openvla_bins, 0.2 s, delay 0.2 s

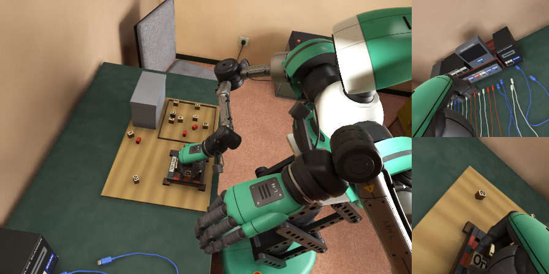R -62 124 1011, -12 66 74, -99 -16 -1, 8, tips 15 30 124, 16 60 126, 7 45 63, -10 43 56, -22 42 51. L 51 143 492, -12 66 74, 98 -6 21, 96, tips 15 12 123, 21 -106 124, 4 -106 125, -13 -107 122, -28 -104 102. Base. Camera 902, 12 -66 -74

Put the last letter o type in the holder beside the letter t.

128 126 131 128 128 128 0 128 128 128 128 128 128 128 128 128 128 128 128 128 128 128 128 128 128 128 128 128 255 128 128 128 128 128 128 128 128 128 128 128 128 128 128 128 128 128 128
